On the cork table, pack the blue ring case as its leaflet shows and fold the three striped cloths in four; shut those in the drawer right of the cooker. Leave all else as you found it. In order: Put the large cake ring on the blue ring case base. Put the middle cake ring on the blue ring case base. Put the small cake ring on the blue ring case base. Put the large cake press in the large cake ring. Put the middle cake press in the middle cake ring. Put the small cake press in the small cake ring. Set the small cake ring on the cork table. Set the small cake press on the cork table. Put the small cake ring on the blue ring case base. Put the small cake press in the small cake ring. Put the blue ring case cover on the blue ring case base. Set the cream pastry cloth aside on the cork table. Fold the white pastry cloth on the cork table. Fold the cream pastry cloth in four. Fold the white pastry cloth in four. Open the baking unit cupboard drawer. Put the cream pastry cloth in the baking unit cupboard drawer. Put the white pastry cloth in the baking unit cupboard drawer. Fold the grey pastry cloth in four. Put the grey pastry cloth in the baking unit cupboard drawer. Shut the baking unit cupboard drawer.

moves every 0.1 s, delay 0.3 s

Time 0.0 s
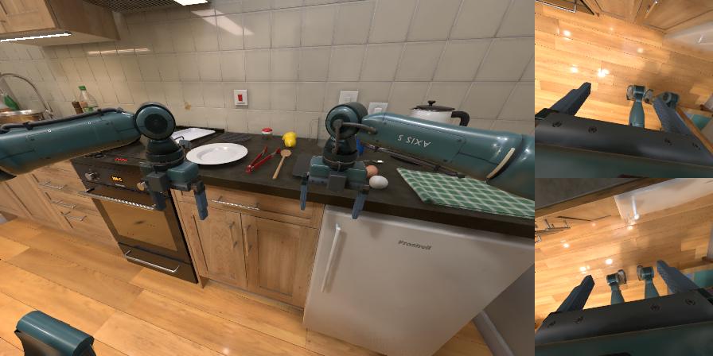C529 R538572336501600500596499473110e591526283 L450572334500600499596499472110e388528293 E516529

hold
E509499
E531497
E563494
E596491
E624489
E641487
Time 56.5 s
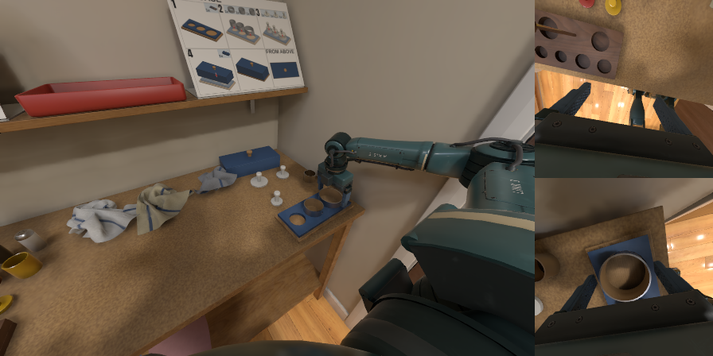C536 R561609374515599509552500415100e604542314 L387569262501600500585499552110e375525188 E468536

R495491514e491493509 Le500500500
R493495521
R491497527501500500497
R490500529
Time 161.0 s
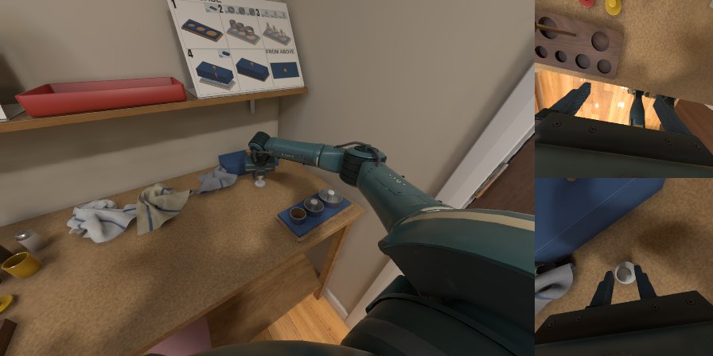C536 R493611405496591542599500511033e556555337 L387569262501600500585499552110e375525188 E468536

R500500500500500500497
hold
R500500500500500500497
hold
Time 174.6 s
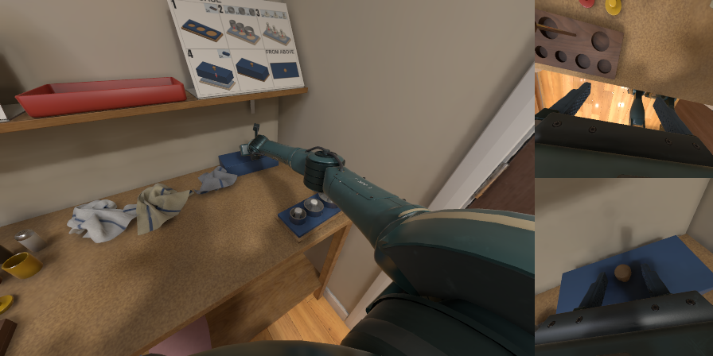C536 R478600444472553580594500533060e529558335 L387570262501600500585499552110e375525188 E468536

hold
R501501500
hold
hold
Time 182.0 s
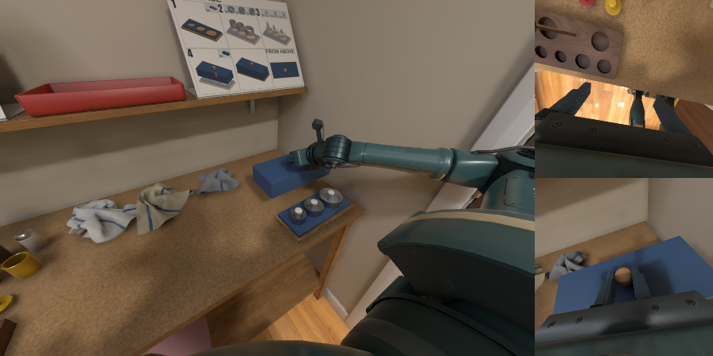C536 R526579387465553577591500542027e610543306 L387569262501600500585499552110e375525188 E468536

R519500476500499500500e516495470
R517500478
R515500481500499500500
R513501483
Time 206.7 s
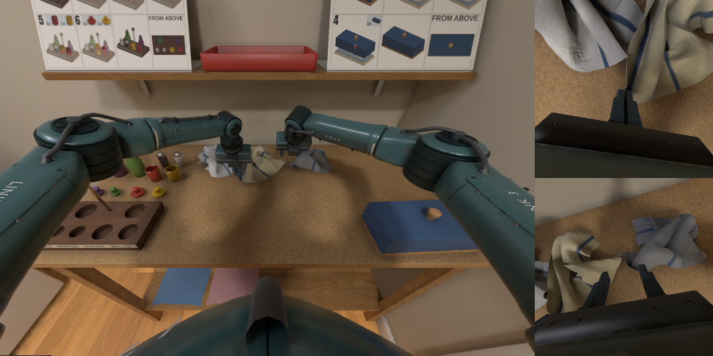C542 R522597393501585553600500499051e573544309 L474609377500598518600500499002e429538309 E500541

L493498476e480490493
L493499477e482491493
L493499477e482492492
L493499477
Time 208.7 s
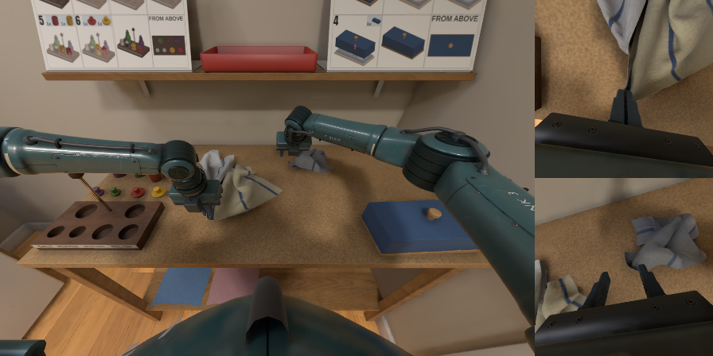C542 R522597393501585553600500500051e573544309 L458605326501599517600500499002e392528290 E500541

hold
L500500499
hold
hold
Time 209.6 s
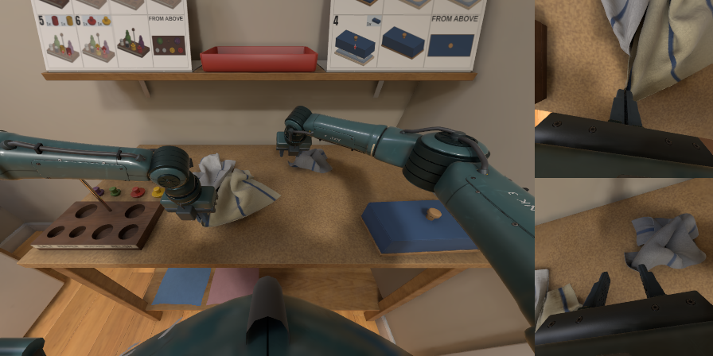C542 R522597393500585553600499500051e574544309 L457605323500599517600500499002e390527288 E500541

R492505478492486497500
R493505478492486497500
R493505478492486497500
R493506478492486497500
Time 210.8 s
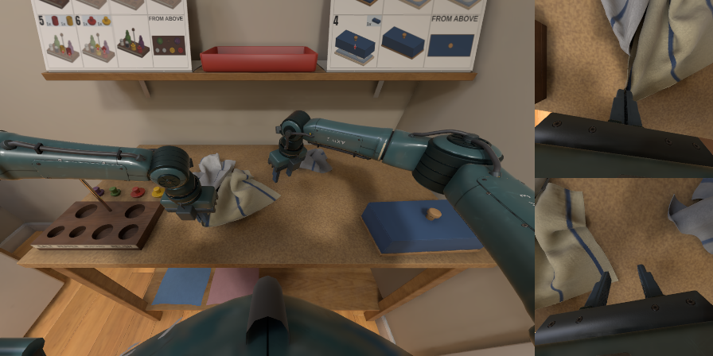C542 R512604364490598517581498559045e577545308 L457605323500599517600500499002e390527288 E500541

R498511499500500500500
R498512501
R498511502
R498509502
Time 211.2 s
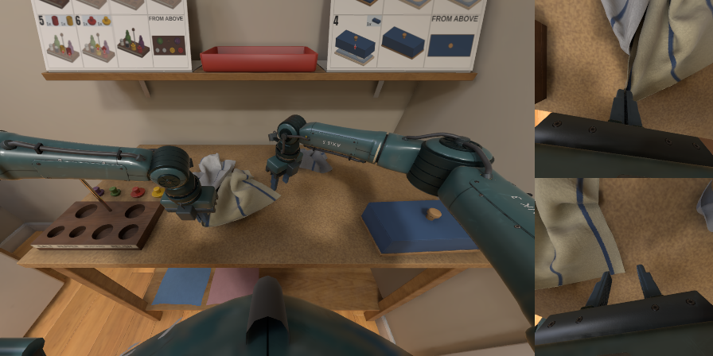C542 R511608360490599510575500567045e576547308 L457605323500599517600500499002e390527288 E500541

R499506501
R500503501
R500501501
hold
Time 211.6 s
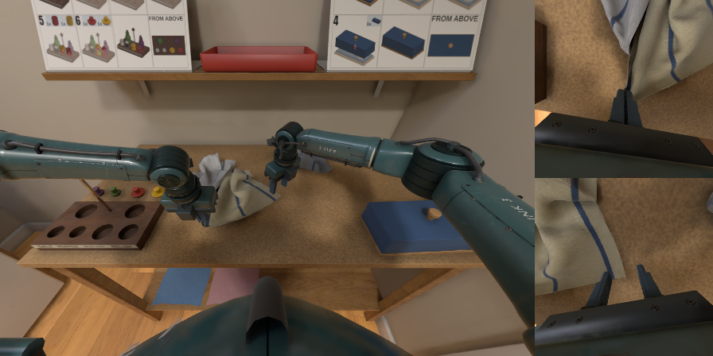C542 R510612361491599511575500567045e574549308 L457605323500599517600500499002e390527288 E500541

hold
hold
R499503499
R498506498
R497508497
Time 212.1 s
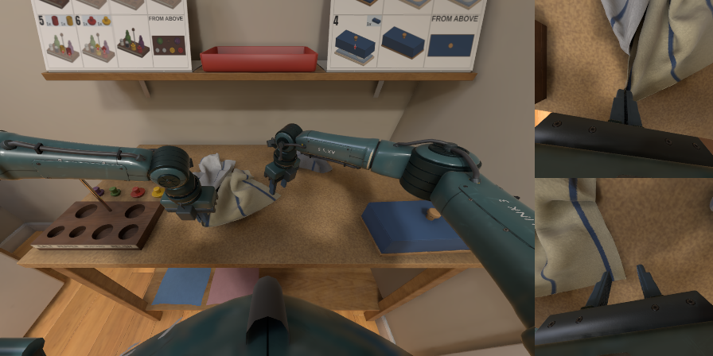C542 R510613361491599511575500567045e574549308 L457605323500599517600500499002e390527288 E500541

R497508497
R498507497
R498506498
R499505499
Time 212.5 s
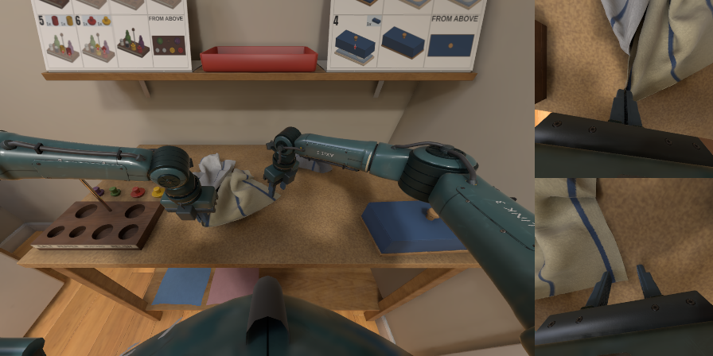C542 R509616360491599511575500566045e573551308 L457605323500599517600500499002e390527288 E500541

R499505499
R500504499
R500505499
R500506499
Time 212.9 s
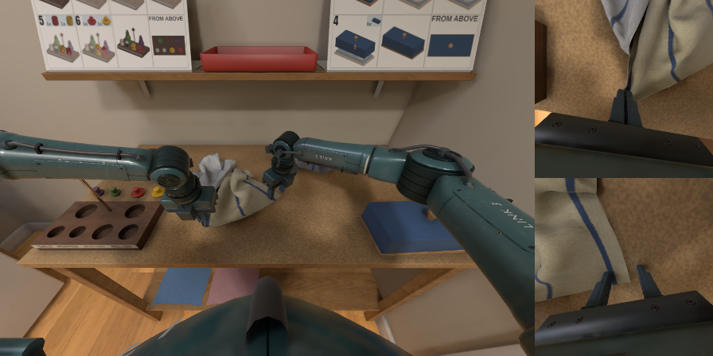C542 R508618360490599511575500566045e573552308 L457605323500599517600500499002e390527288 E500541

hold
hold
R500506499500500499486
hold
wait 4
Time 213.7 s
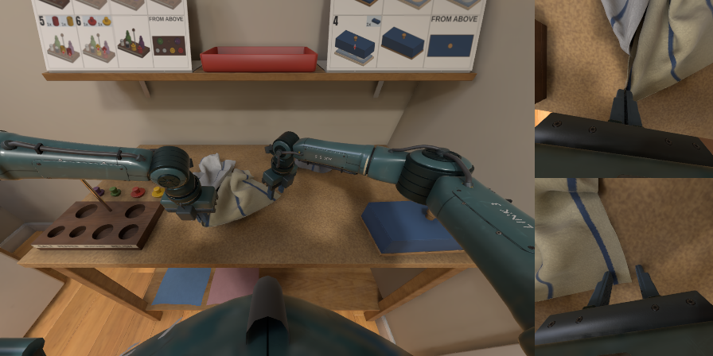C542 R508618359490599510574500567037e573552309 L457605323500599517600500499002e390527288 E500541

R504506503500500499490
R504506503500500499490
R504506502501501499492
hold
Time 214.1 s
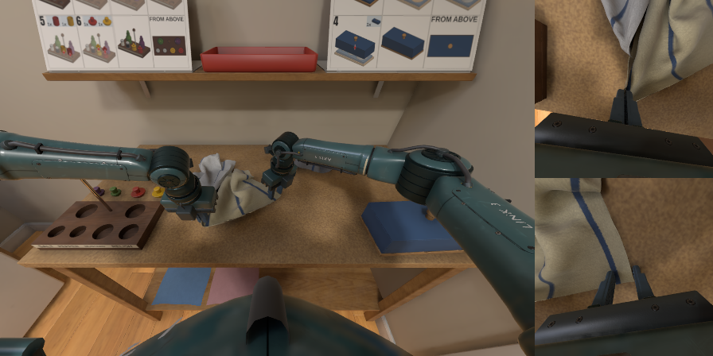C542 R507618359490599510574501567027e573552309 L457605323500599517600500499002e390527288 E500541

R502506500500500499500
hold
R502506500500500499492
R502506500500500499492
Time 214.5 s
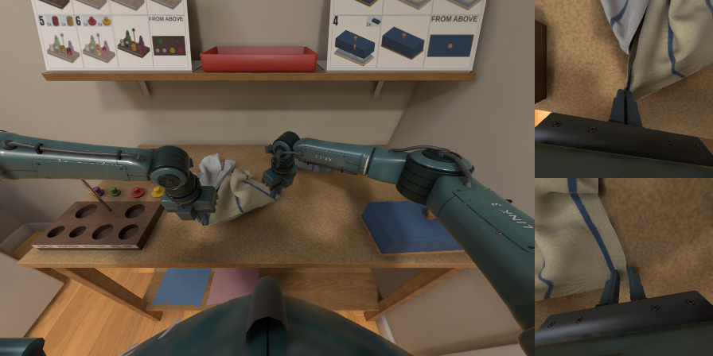C542 R508618360490599511575501566016e573552308 L457605323500599517600500499002e390527288 E500541

hold
hold
hold
hold
hold
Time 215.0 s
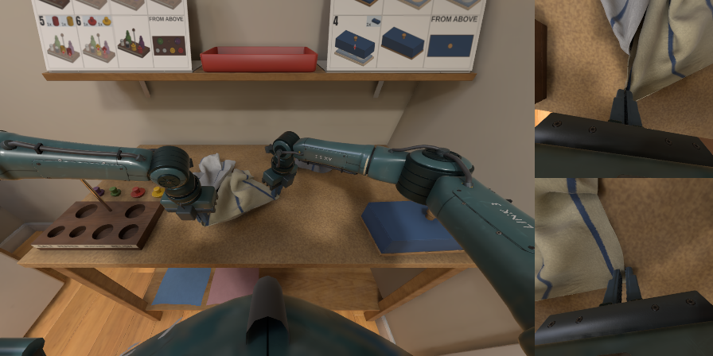C542 R508618360490599511575500567009e573552308 L457605323500599517600500499002e390527288 E500541

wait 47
R501505500
R501504500
R501503499
R501502499
hold
hold
hold
hold
hold
R501500500
R501497500
R500495500
R500494500500500500495
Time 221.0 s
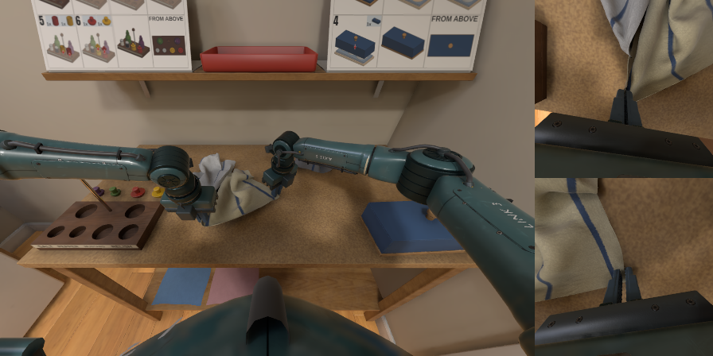C542 R508617359490599511575500566008e573551308 L457605323500599517600500499002e390527288 E500541

R500490499
R500487498
R500485497
R500487497
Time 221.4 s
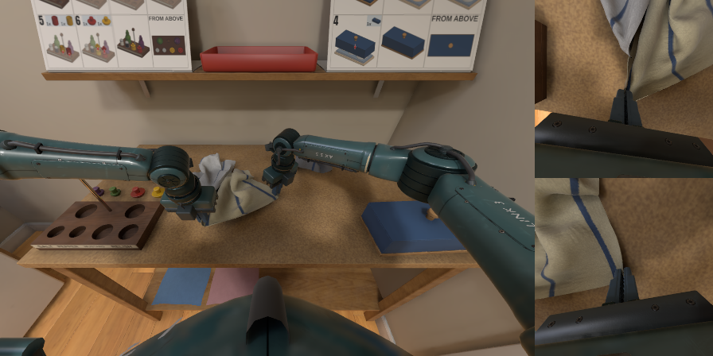C542 R508615359491599510575500567002e573550308 L457605323500599517600500499002e390527288 E500541

R500491498
hold
hold
hold
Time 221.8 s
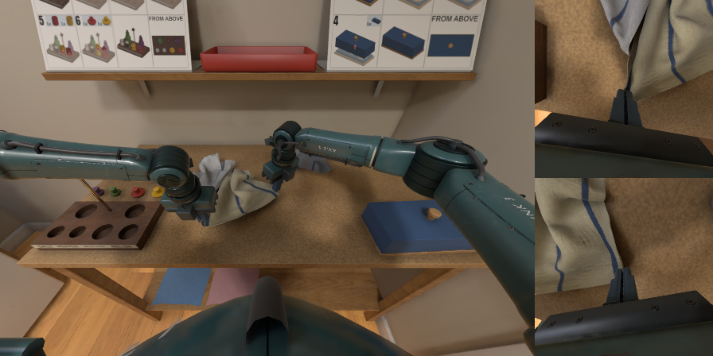C542 R508609358491599511575500567002e575547308 L457605323500599517600500499002e390527288 E500541

hold
R504493496500504500500 L502494501
R508486491500507500500 L504488502
R511482489501509500500 L505484503
R511482489501509500500 L505485503
R511483490500509500500 L505485503
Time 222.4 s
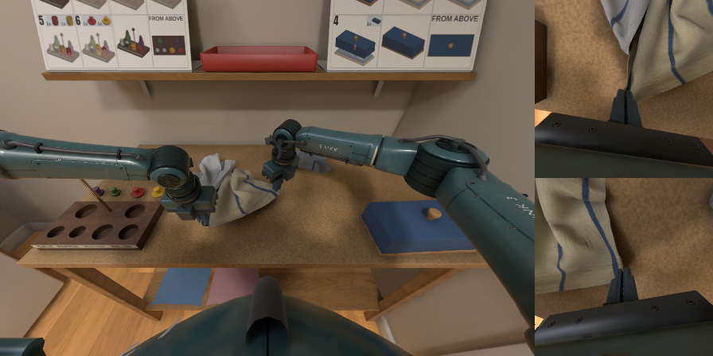C542 R509607357491599511577500564002e578546308 L457604323500599517600500499002e391526288 E500541

R511483490500509501500 L505485503
R510482490500509501500 L505485503
R510482489500509500500 L505485503
R510483489500509500500 L505485503
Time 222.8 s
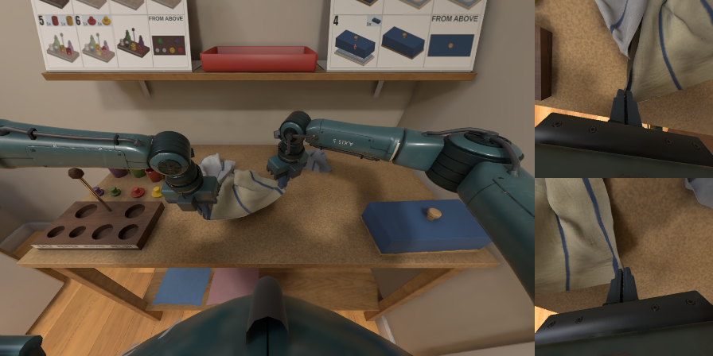C542 R514600352493599513585499553002e584542306 L459597324500599517600500499002e392523289 E500541

R511483489500509500500 L505485503
R511483489500509500500 L505485504e504490500
R510482490501509500500 L505485503
R510482490501509500500 L505484502
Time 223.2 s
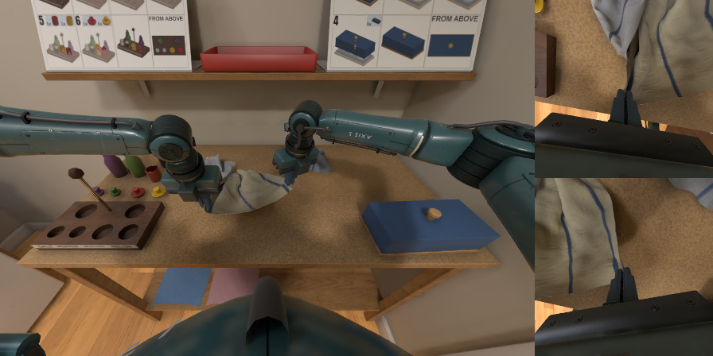C542 R518592348494599515591500541002e590538304 L462591325500599517600501499002e394520289 E500541

R509481491500509501500 L505483503
R508480492500507501500 L504481503
R506478493500505500500 L503479503
R506477494500504499500 L502477502
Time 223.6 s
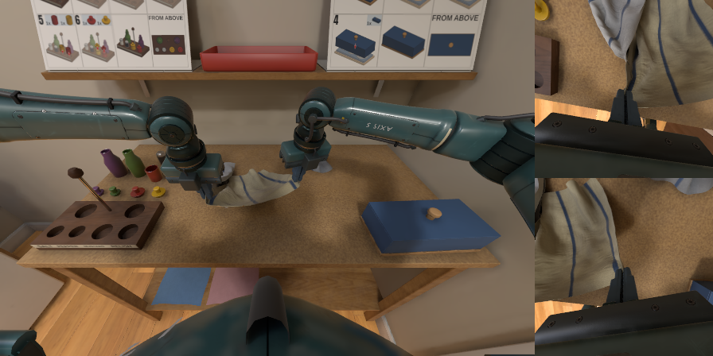C542 R522585344495598517595499530002e593535302 L463584327500599517600501499002e395517289 E500541

R505477494500504500500 L503477502
R505477495500504500500 L503476502
R505476495499504500500 L503476503e503488497
R505476495499504500500 L502476502e503488496
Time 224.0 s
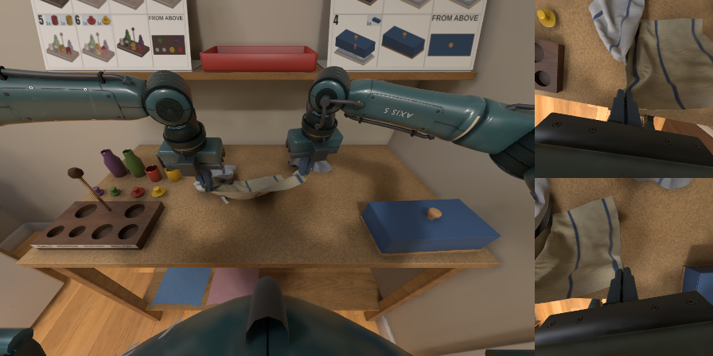C542 R525576341496598517598500522002e596531300 L465576328500599517600500499002e396514289 E500541

R505476495500504500500 L502476502e503490497
R505477495500504500500 L502476502e503491498
R504476495500504500500 L502476503e504491498
R504476495500504500500 L502477503e504491498
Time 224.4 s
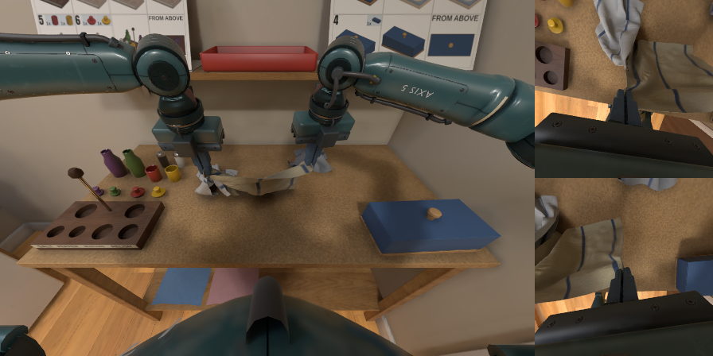C542 R527565339497599517599500516002e597526299 L466565329500599517600500499002e398509288 E500541

R505476495500504500500 L502476502e505491498
R505476495500504500500 L503476502e505491498
R505477495500504500500 L503476502e506491499
R504476495500504500500e500481493 L502476503e506491499
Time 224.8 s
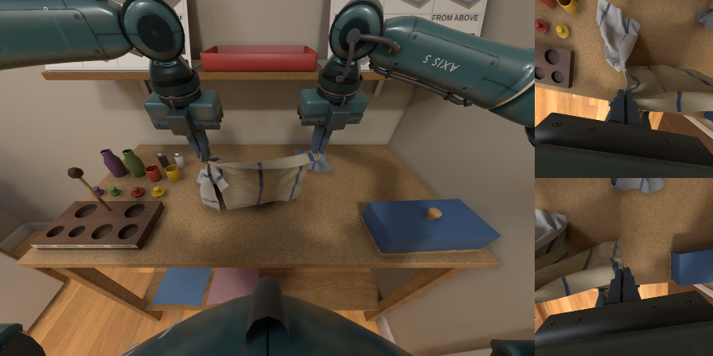C542 R529555336498598517599500511002e597521297 L467555330500599517600501499002e400505287 E500541

R505477494500504499500e501476490 L502477503e506491498
R504479495500504500500e500476489 L502479502
R504482496500504500500e500480490 L502481502
R503487497e500487493 L501487501
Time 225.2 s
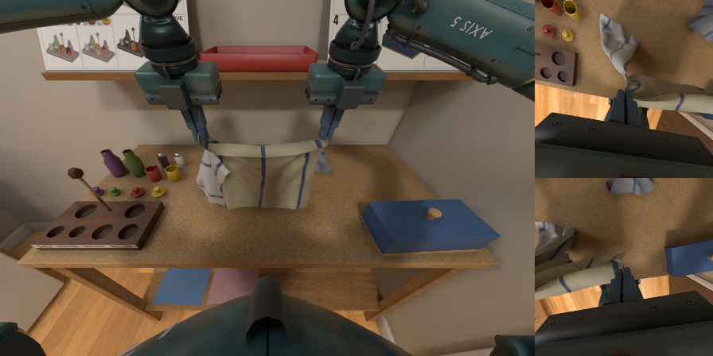C542 R531545334499598517600500505002e598515295 L468545331500598517600500499002e402502286 E500541

R502492498500501500500 L501493501
L500497501
R500499500 L500499500
hold
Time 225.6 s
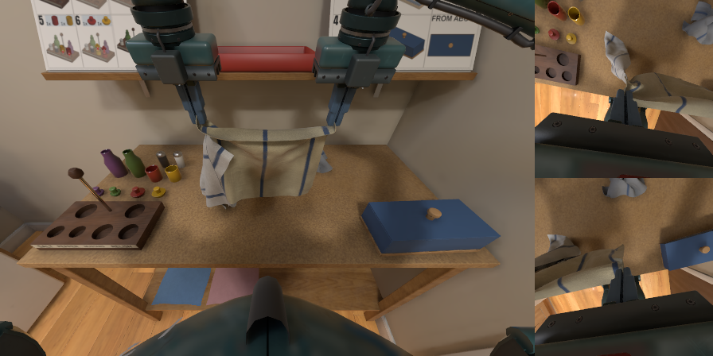C542 R533537332500598518600500500002e598507291 L469537332500598517600501499002e405498286 E500541

L500500500500500499500
hold
hold
hold
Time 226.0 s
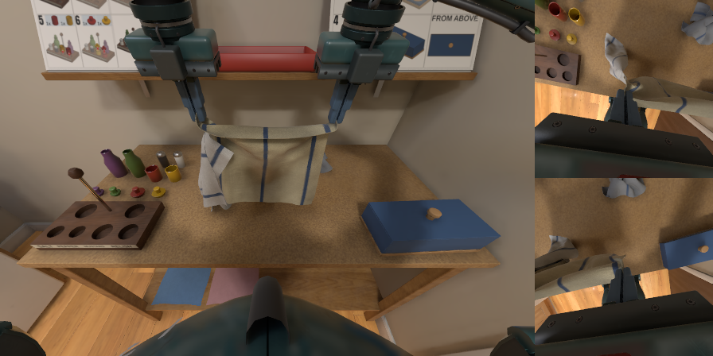C542 R533536332500598517600500500002e598506291 L469536332500598517600501499002e405498286 E500541

hold
hold
hold
hold
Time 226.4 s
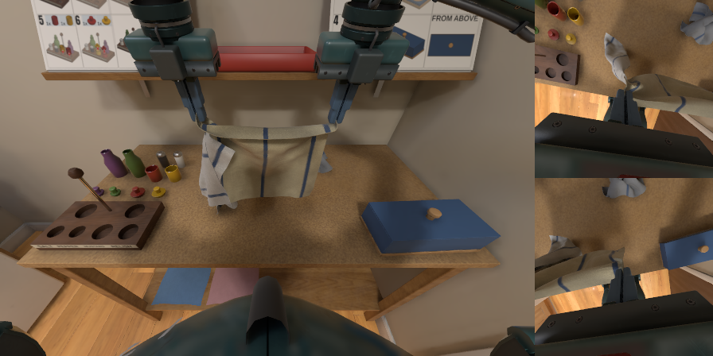C542 R533536332500598518600500500002e598506291 L469536332500598517600500499002e405498286 E500541

hold
hold
hold
hold
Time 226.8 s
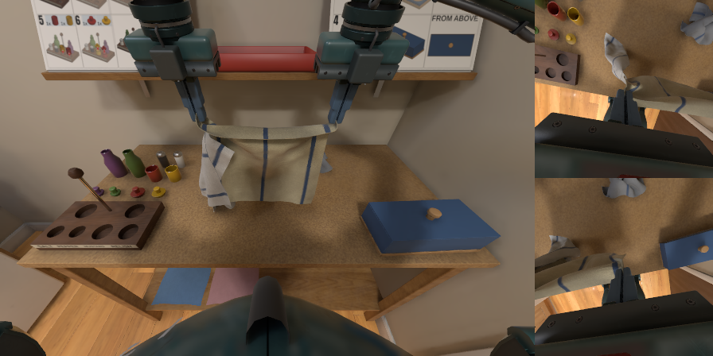C542 R533536332500598518600500500002e598506291 L469536332500598517600500499002e405498286 E500541

hold
hold
hold
hold
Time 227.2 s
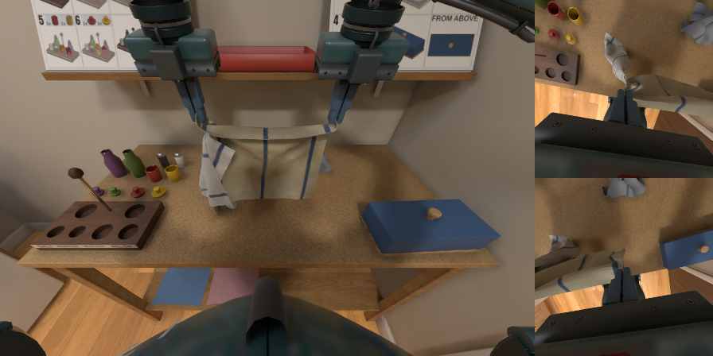C542 R533536332500598518600500500002e598506291 L469536332500598517600500499002e405498286 E500541

hold
hold
hold
hold
